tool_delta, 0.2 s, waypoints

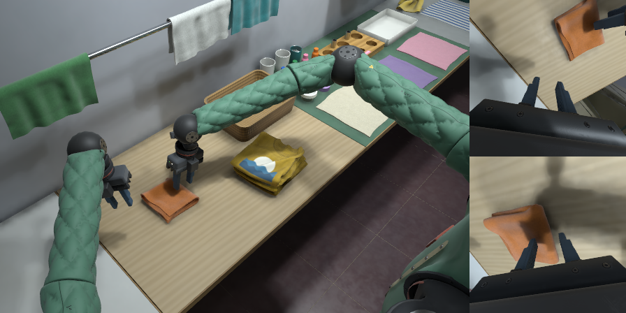R -150 983 847, -14 98 -14, 69 20 70, 43. L -294 876 680, 21 98 1, 98 -21 4, 33. Base. Camera 1027, 1 71 70, 100 -2 0

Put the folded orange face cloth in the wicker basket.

R500501506501501500500 B500500500
